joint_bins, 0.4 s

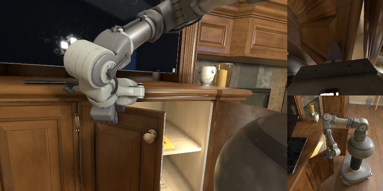R joints -5 78 57 125 56 -95 61, 393 255 709, 69 -19 -70, 68 -19 71, 0. Torso joints 19. Camera -19 269 851, 95 -26 -15, -25 -97 4

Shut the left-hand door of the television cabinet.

128 129 86 123 69 126 132 0 130
